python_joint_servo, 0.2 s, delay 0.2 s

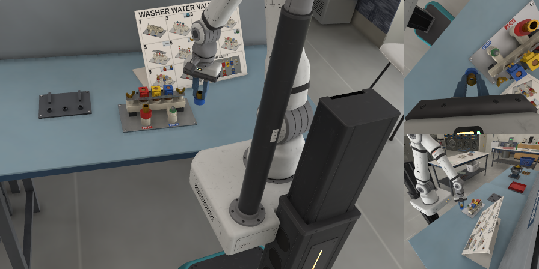R joints -14 13 136 -1 30 -120, 400 83 113, 1 -1 -100, 71 71 0, 21. Torso joints 526. Base. Camera -607 564 893, 68 -34 -65, -38 -92 9
arm.servo_j([-0.244, 0.234, 2.378, -0.018, 0.526, -2.094])
arm.gripper.move(0.021)
torso.move(0.526)
base.move(0.000, 0.000, 0.000)

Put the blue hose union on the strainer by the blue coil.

arm.servo_j([-0.427, 0.320, 2.252, 0.005, 0.563, -2.776])
arm.gripper.move(0.000)
